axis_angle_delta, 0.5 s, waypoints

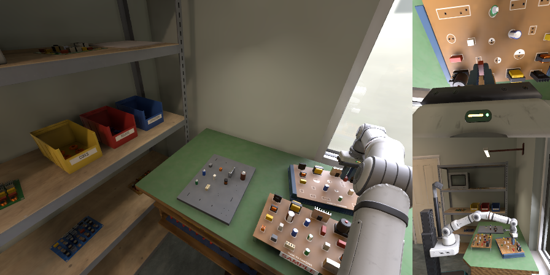R 743 -246 83, 0 0 -100, 3 100 0, 11. Base. Camera 9 176 659, 80 25 -54, 30 -96 0

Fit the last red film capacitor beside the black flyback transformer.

position: 0.3 -0.6 -1.5; rotation: -0.94 -0.19 0.27 0.3; gripper: 0.0
base: 0.0 0.0 0.0
